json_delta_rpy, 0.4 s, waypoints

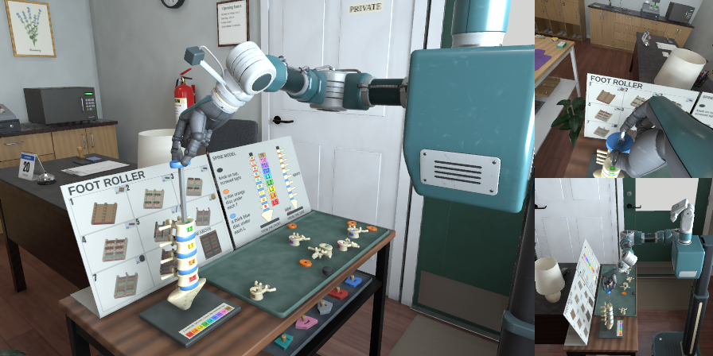R 510 217 361, 10 43 -90, 97 -23 0, 15, tips 15 26 124, 16 68 125, 7 45 63, -10 43 56, -21 41 51. Base. Camera -90 682 522, 61 -75 -27, -78 -63 -1

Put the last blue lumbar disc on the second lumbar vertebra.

{"arm": {"position": {"x": 0.7, "y": -0.1, "z": -80.8}, "grip": 0.00, "thumb": {"thumb_x": 3.0, "thumb_y": 13.0, "thumb_z": -3.0}, "index": {"index_x": 0.7, "index_y": -10.4, "index_z": -2.2}, "middle": {"middle_x": 0.0, "middle_y": 0.0, "middle_z": 0.3}, "ring": {"ring_x": -0.3, "ring_y": -0.6, "ring_z": 0.0}, "little": {"little_x": 0.4, "little_y": 0.0, "little_z": 0.0}}, "base": {"forward": 0.1, "left": 0.1, "turn_left": 0.0}}
